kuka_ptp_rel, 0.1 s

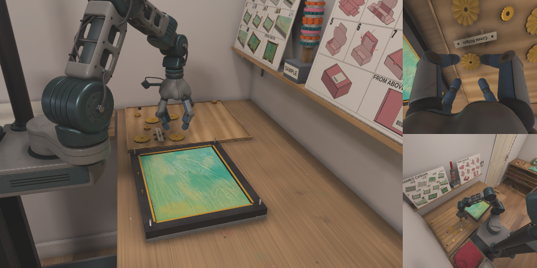R joints 57 -107 28 101 0 52 16, 410 162 74, 0 -1 -100, 84 54 -1, 66, tips 0 -43 158, 42 0 157, 0 42 157, -43 0 157. Torso joints 561. Base. Camera 256 -844 520, 21 87 -44, 97 -23 1

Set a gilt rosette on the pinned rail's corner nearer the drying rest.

PTP_REL {A1 -0.17, A2 0.09, A3 0.57, A4 0.02, A5 0.00, A6 -0.58, A7 0.08}
GRIP(66.5)
